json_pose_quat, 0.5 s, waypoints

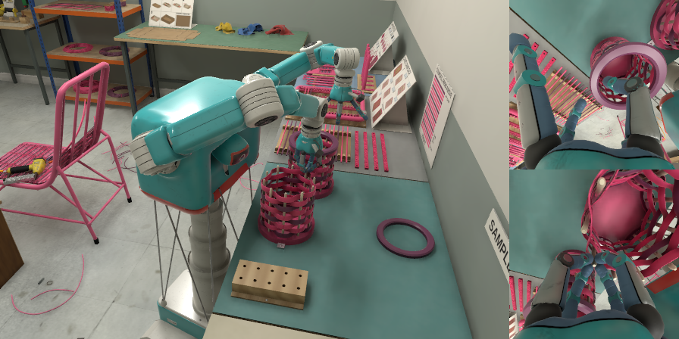R 337 101 200, -1 0 -100, -99 10 1, 8, tips 0 -11 122, 11 0 123, 0 11 122, -11 0 122. L 352 348 281, 1 -1 -100, 28 -96 1, 39, tips 0 26 123, 95 0 110, 0 -26 123, -95 0 109. Base. Camera 679 -919 880, -39 74 -54, 88 47 2
{"right": {"position": [0.337, 0.101, 0.200], "rotation": [0.003, 0.670, -0.742, -0.004], "gripper": 0.008, "thumb": [0.000, -0.011, 0.122], "index": [0.011, 0.000, 0.123], "middle": [0.000, 0.011, 0.122], "ring": [-0.011, 0.000, 0.122]}, "left": {"position": [0.352, 0.348, 0.281], "rotation": [0.003, 0.990, 0.140, 0.003], "gripper": 0.039, "thumb": [0.000, 0.026, 0.123], "index": [0.095, 0.000, 0.110], "middle": [0.000, -0.026, 0.123], "ring": [-0.095, 0.000, 0.109]}, "base": [0.000, 0.000, 0.000]}

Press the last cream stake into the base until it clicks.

{"right": {"position": [0.337, 0.103, 0.206], "gripper": 0.004, "thumb": [0.000, -0.009, 0.123], "index": [0.008, 0.000, 0.124], "middle": [0.000, 0.009, 0.123], "ring": [-0.008, 0.000, 0.124]}, "left": {"gripper": 0.040, "thumb": [0.000, 0.027, 0.124], "index": [0.097, 0.000, 0.108], "ring": [-0.097, 0.000, 0.107]}}
